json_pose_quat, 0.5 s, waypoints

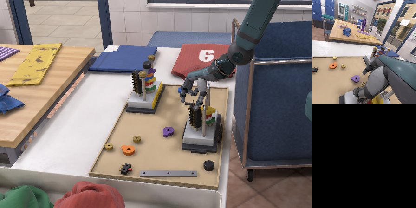R 356 -360 161, 39 4 -92, 14 -99 2, 30, tips 15 15 124, 15 78 125, 6 44 74. Base. Camera 932 547 805, -38 -77 -52, -88 48 -5
{"arm": {"position": [0.356, -0.360, 0.161], "rotation": [0.007, -0.977, -0.072, -0.202], "gripper": 0.030, "thumb": [0.015, 0.015, 0.124], "index": [0.015, 0.078, 0.125], "middle": [0.006, 0.044, 0.074]}, "base": [0.000, 0.000, 0.000]}

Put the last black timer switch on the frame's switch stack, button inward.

{"arm": {"position": [0.461, -0.332, 0.116], "rotation": [0.044, -0.939, -0.340, -0.037]}}
